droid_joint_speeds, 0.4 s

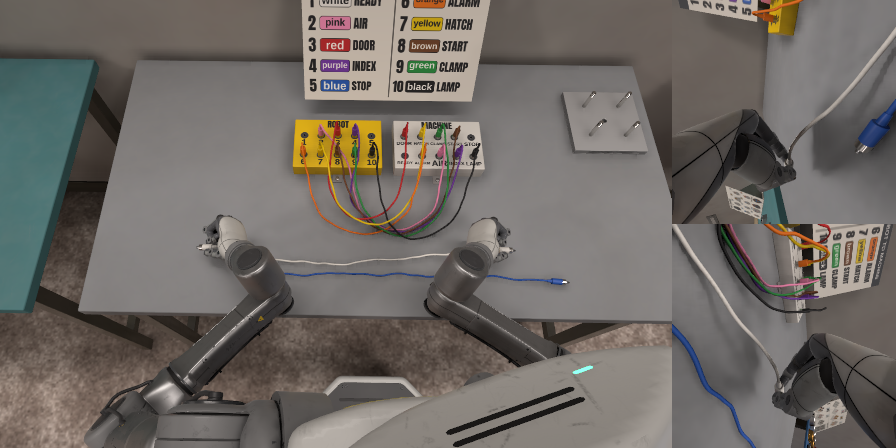R joints 9 23 -53 108 -35 -102 32, 476 -247 59, 0 -73 -69, 100 1 -2, 2, tips 16 37 133, 18 62 134, 7 48 68, -11 47 60. L joints -1 37 -38 112 -30 -87 31, 473 401 59, -1 73 -68, -100 -2 0, 1, tips 16 -38 135, 18 -62 137, 7 -49 67, -11 -47 60. Torso joints 892. Base. Camera 107 113 1040, 40 1 -92, 2 -100 0

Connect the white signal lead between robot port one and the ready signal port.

[0.15, -0.05, 0.23, 0.25, 0.41, -0.03, -0.15, 1.00, -0.002, -0.001, 0.000, 0.000, -0.003, 0.000, 0.000, 0.000, 0.000, 0.000, 0.000, 0.000, 0.18, -0.05, 0.22, 0.20, 0.46, -0.10, -0.14, 1.00, 0.000, 0.000, 0.000, 0.000, 0.000, 0.000, 0.000, 0.000, 0.000, 0.000, 0.000, 0.000, -0.001, 0.000, 0.000, 0.000]
